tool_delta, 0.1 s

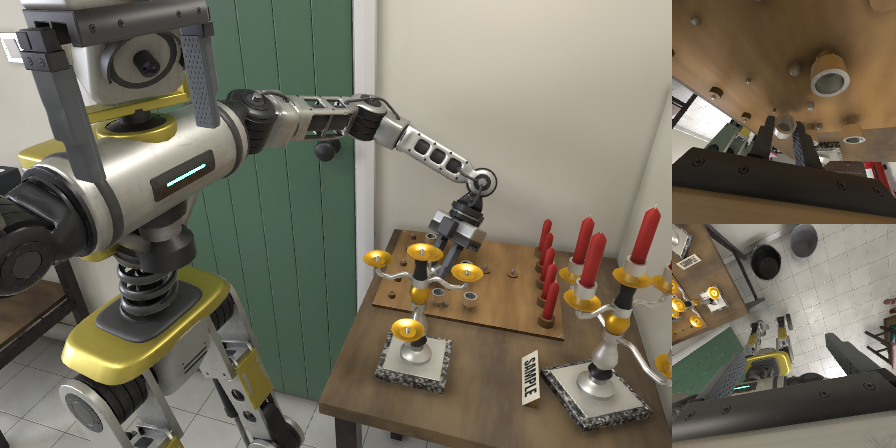R -143 116 349, 0 100 0, -46 0 -89, 110. L 199 608 852, -45 83 -32, 57 0 -82, 26. Base. Camera 648, -2 50 87, 100 3 0

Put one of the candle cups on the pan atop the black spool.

R500500500 L478500465511513519494 B500500500
